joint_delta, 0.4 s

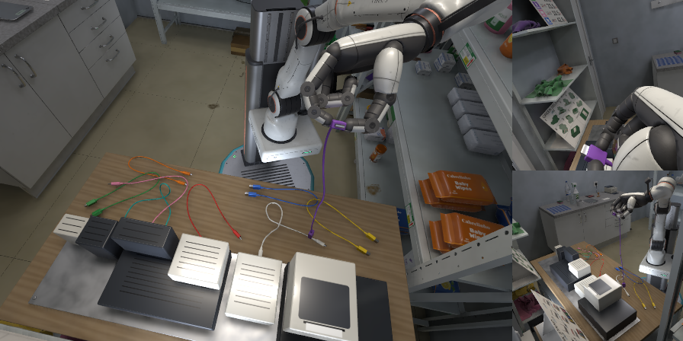R joints -10 7 58 -105 122 83, 605 -149 522, 63 -42 -65, -49 -87 8, 4, tips 25 49 154, 25 84 156, 9 64 89, -14 61 79, -31 59 72. Torso joints 343. Base. Camera 844 -350 810, -54 18 -82, 23 97 5

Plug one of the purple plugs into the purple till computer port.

R550413711604372637496t503526487i505475485m500500500r499500500l501500500 B500500500
